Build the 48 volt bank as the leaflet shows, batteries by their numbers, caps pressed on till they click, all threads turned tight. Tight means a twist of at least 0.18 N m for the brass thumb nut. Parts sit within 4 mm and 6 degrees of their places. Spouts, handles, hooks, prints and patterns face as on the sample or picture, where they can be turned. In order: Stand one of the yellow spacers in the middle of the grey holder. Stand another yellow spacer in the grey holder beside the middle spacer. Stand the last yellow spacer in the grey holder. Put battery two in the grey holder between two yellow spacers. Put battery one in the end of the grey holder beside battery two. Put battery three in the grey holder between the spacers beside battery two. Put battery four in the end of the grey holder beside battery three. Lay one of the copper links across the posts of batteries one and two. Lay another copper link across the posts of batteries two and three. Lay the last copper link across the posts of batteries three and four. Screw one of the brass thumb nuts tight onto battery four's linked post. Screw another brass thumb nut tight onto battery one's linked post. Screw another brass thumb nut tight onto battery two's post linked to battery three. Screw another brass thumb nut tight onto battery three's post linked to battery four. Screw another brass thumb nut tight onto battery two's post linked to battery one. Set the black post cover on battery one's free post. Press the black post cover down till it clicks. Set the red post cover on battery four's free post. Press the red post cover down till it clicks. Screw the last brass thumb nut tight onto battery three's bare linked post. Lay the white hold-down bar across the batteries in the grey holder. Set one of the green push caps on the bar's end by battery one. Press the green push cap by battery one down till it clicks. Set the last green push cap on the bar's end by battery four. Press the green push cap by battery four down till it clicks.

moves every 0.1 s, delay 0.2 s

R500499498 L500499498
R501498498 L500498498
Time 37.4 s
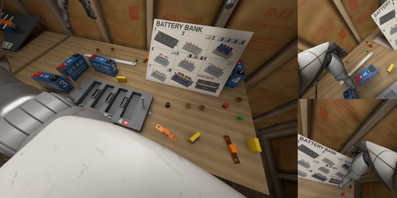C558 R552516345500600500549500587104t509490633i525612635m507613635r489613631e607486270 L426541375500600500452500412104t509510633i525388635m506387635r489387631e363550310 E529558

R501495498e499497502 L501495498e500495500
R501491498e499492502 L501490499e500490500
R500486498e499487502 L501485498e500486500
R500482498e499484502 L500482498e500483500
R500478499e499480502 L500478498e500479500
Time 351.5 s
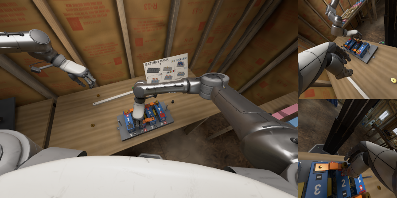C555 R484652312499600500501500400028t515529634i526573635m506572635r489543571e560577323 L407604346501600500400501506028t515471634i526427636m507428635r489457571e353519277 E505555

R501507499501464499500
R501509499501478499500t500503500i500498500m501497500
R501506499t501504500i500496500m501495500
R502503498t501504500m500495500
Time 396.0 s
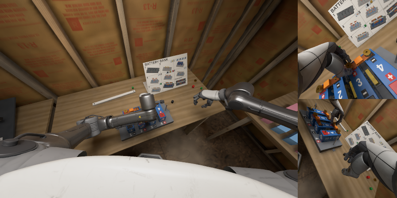C555 R581638335500600501422499563029t515528634i526573635m507573635r489544571e648567249 L492654346501600500525500403020t515468635i526432636m507431636r489457571e417625291 E505555

L499500499500504500500t506453475i497521491m499520489
L499499500500521500500t507451472i497523490m499523488r500500497
L499499501500540500500t507450470i496524489m499524487r500500497e454475513
L498499501500551499500t507453472i494523490m499523488r500500497
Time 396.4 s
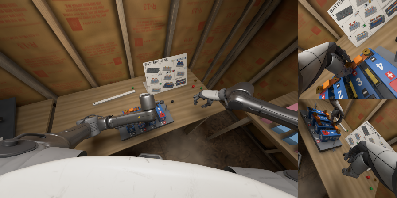C555 R581639335500600501422499563029t515528634i526573635m507573635r489544571e648567249 L492655346500600500521500402015t516465634i527435634m506433634r489457569e417625292 E505555

L499499500500553499500t506457476i491517492m498519490r500500497e446458520
L501499499500553499500t504463482i490512495m497515493r500499497
L500499500500554499500t503471488i494512495m499512495r500499497
L500499500499554499500t502479493i497510497m502507497r500499497
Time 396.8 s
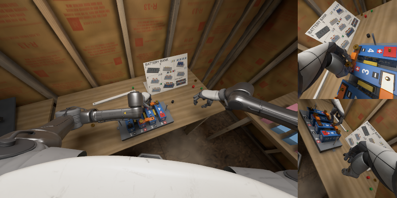C555 R582638335500600501422500563029t515528634i526573635m507573635r489544571e649567249 L493655346499600500452500412013t516463633i527434635m505435634r489457565e398613298 E505555

L500499499499553499500t502481493i497509497m501507497r500499497
L500499499499550499500t501482494i497508497m501506497
L500500498499548499500t502478492i497511496m501508496r500499499
L500500499499545500500t503469487i497517494m501511495r500499500
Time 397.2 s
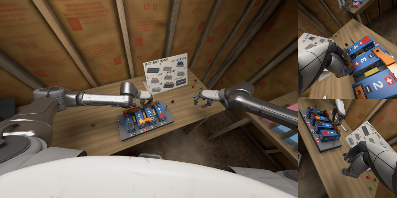C555 R582638335500600501422500563029t515528634i526573635m507573635r489544571e649567249 L492655346499600501405499469015t516464634i526433635m505434634r489455561e387589311 E505555

L500500499499543500500t505460479i496522491m501515492
L501499499499544500500t505457477i496523490m500517492r500499500
L501499498499548500500t505459478
L501499497499552500500t505460479
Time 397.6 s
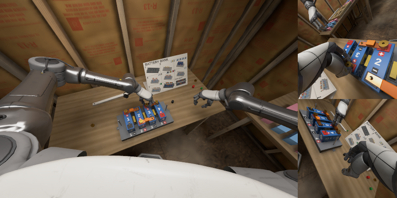C555 R582638335500600501422500563029t515528634i526573635m507573635r489544571e648567249 L492655346500600501405500532014t516464633i527433635m506435634r489454561e395564327 E505555

L502499497499553501500t504463481i494521491m502516492
L501498497499554501500t503466484i494519492m502514493e554504515
L501499497500554501500t502470486i495517493m502512494
L500499497500553501500t502472488i496515495m501511495
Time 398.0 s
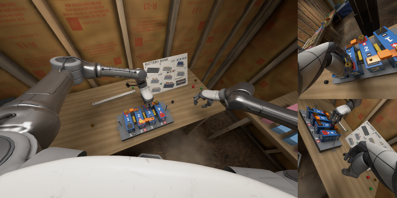C555 R582638335500600500422500563029t515528634i526573635m507573635r489544571e648566248 L492655346501600500450500587013t516463633i527434635m505435634r489453560e410567332 E505555

L499499497500553501500t501474490i497514495m501510496e548499507
L499499497500548501500t501482494i497510497m500507497
L499499497500531501500t500495499i499502499m500502499
L498499498500514501500t500499500i500499500m499500500
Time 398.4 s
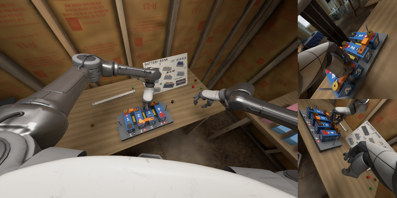C555 R581638335500600500422499563029t515528634i526573635m507573635r489544571e648566248 L492654345500600500530500595015t516465634i527434635m506434634r489453560e432566337 E505555

L498499498t500500499m500499500
L498499498500501500500t500499499i500499500m500499500
Lt500499499i500499500m500498500
Lt500501499i500496500m500496500
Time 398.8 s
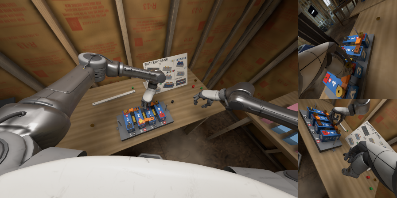C555 R581638335500600501422499563029t515528634i526573635m507573635r489544571e648567248 L492654345500600500542500591019t516468634i527432635m505433634r489453560e435566337 E505555

L499499499t499504500i500496500m501493500r500502504
Li499497500r500501506
L499497499500498500500m501498501r500501506
L499491499500490500500t500501501r500501506
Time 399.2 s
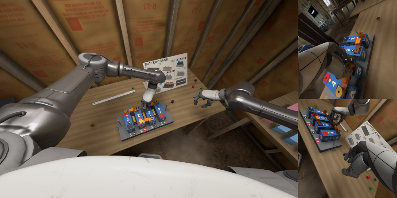C555 R581638335500600501422499563029t515528634i526573635m507573635r489544571e648566248 L492654345500600500542500591028t515471634i526428635m506427634r489455564e435566337 E505555

L499487499500479500500r500502505e486494500
L498491499500464499500t500499500e473497498
L498497499500452499500e463501495
L498500499500446499500r500500501
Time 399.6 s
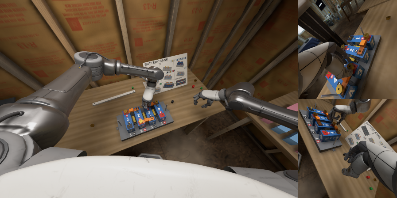C555 R581639335500600501422499563029t515528634i526573635m507573635r489544571e648567248 L492651345500600500513500599028t515472634i526428635m506427635r489457571e428564337 E505555

L499499499500445499500e454500490
L499499499500445499500
L499499499500446499500
L498500499500449499500e460490487
